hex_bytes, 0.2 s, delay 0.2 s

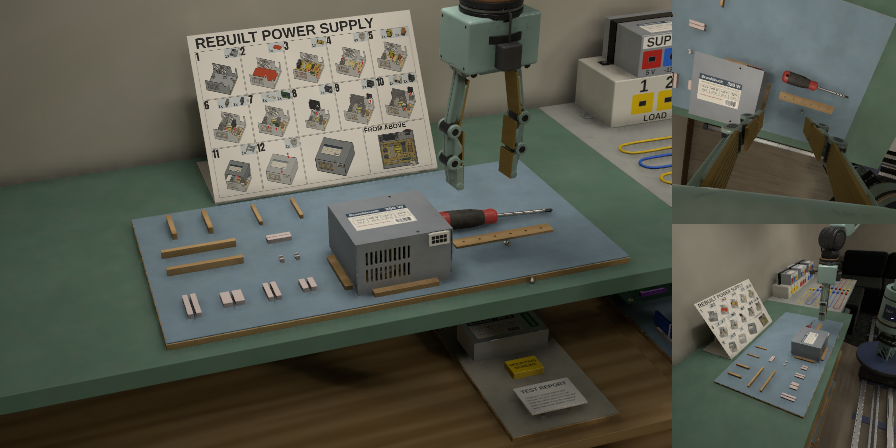R 197 654 1435, -2 100 0, 91 2 42, 80. Base. Camera 816, -2 46 89, 100 3 0

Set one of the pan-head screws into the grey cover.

7D08B19E07FC7F97CEE66800800800
